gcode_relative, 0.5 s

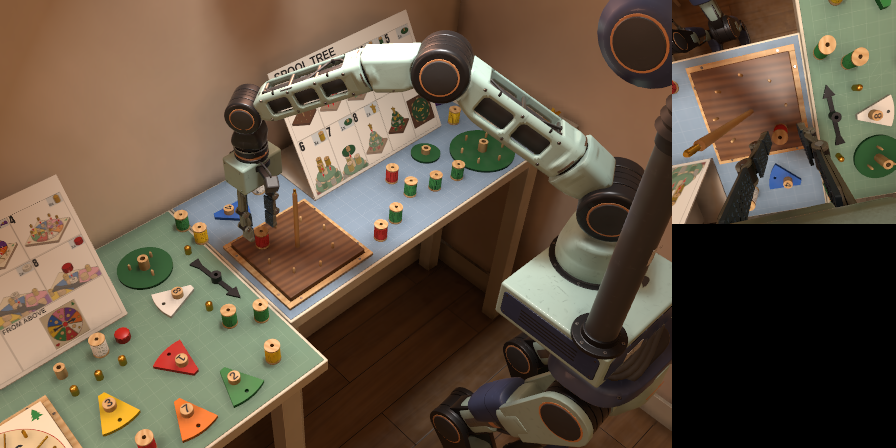R 550 360 95, -1 0 -100, -8 100 0, 46. Base. Camera -345 927 1125, 54 -46 -70, -65 -76 0

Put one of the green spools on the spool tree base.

G91 G1 X-93.1 Y72.2 Z15.0 A-0.1 B0.0 C12.0 S46.4
